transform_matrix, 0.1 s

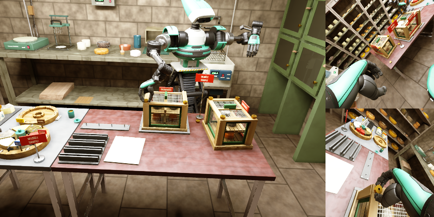R 545 -507 205, 0 0 -100, -55 -83 0, 19, tips 13 29 124, 24 63 125, 6 64 125, -10 43 56, -22 42 51. L 324 307 384, 0 0 -100, -79 61 0, 32, tips 15 -24 124, 21 -70 125, 4 -70 125, -13 -71 122, -28 -73 109. Base. Camera 1677 -761 766, -84 27 -47, 28 96 3
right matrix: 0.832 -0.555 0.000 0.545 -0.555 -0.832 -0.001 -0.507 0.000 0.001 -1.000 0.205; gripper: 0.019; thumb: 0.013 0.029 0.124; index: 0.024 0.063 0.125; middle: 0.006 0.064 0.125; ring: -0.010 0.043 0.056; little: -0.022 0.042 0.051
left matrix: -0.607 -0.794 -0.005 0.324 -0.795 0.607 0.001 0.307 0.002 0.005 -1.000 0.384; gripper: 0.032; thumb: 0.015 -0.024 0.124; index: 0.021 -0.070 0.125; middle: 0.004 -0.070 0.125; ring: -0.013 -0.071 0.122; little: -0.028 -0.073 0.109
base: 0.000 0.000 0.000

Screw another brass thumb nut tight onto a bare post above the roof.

right matrix: 0.829 -0.559 0.000 0.544 -0.559 -0.829 0.001 -0.507 0.000 -0.001 -1.000 0.205; gripper: 0.023; thumb: 0.013 0.027 0.124; index: 0.024 0.066 0.125; middle: 0.006 0.067 0.125; ring: -0.010 0.043 0.055; little: -0.021 0.041 0.051
left matrix: -0.607 -0.794 -0.005 0.323 -0.794 0.607 0.001 0.307 0.002 0.004 -1.000 0.384; index: 0.021 -0.071 0.125; ring: -0.013 -0.070 0.122; little: -0.028 -0.072 0.109
